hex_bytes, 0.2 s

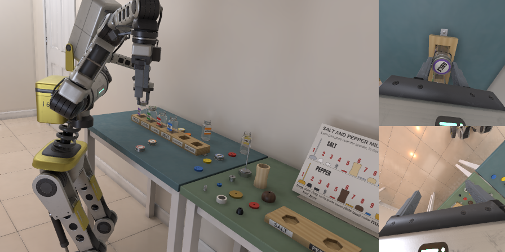R -111 203 904, 0 100 0, 0 0 100, 110. L -228 524 1938, 0 100 0, 83 0 56, 45. Base. Camera 644, 3 32 95, 100 -10 0

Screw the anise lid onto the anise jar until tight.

8008008008008008000008007FB801801807D1AAE1800800800
